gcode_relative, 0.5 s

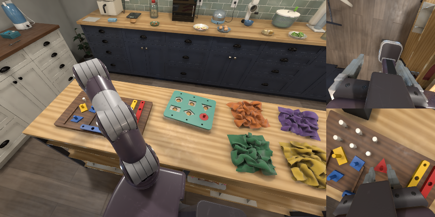R 442 -569 119, 20 -28 -94, -80 -59 1, 36. L 317 231 186, 0 0 -100, 0 -100 0, 94. Base. Head -78 51. Camera -43 -76 752, 13 -61 -78, -98 -21 0

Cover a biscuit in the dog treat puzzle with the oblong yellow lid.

T1 G91 G1 X113.0 Y24.0 Z-4.2 A-1.7 B-1.2 C16.8 S35.6
T2 G91 G1 X0.3 Y0.0 Z-0.1
